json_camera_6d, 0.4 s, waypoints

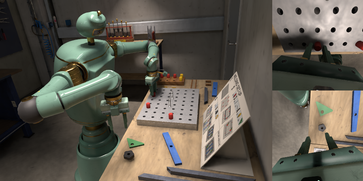R -74 151 895, 12 90 42, 99 -14 2, 50. L 114 12 1385, 10 90 42, -51 41 -75, 34. Base. Camera 674, -10 -90 -42
{"right": {"position": [-0.074, 0.151, 0.895], "rotation": [-0.074, -0.415, 0.907, 0.991, -0.135, 0.019], "gripper": 0.050}, "left": {"position": [0.114, 0.012, 1.385], "rotation": [0.854, 0.136, -0.502, -0.510, 0.412, -0.755], "gripper": 0.034}, "base": [0.000, 0.000, 0.000]}

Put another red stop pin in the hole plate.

{"right": {"position": [-0.075, 0.150, 0.895], "rotation": [-0.074, -0.414, 0.907, 0.991, -0.136, 0.018], "gripper": 0.050}, "left": {"position": [0.153, -0.051, 1.424], "rotation": [0.854, 0.141, -0.501, -0.511, 0.411, -0.755], "gripper": 0.044}, "base": [0.000, 0.000, 0.000]}
